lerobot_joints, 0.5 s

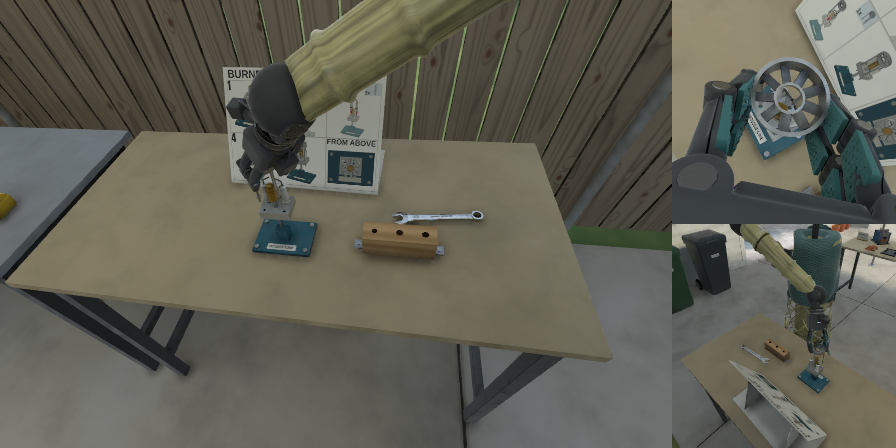R joints 131 11 53 104 -91 -43 -104, 786 136 230, 54 19 -82, 32 -95 -1, 56. Torso joints 622. Base. Camera 279 147 626, 63 -17 -76, -34 -94 -8
{"j1.pos": 130.8, "j2.pos": 11.1, "j3.pos": 52.8, "j4.pos": 103.7, "j5.pos": -91.5, "j6.pos": -42.8, "j7.pos": -104.4, "grip.pos": 50, "t1.pos": 622.0, "forward.pos": 0.0, "left.pos": 0.0, "turn_left.pos": 0.0}

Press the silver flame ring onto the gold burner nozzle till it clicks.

{"j1.pos": 130.5, "j2.pos": 10.8, "j3.pos": 52.1, "j4.pos": 104.0, "j5.pos": -92.6, "j6.pos": -42.0, "j7.pos": -103.2, "grip.pos": 42, "t1.pos": 622.3, "forward.pos": 0.3, "left.pos": 0.0, "turn_left.pos": 0.0}
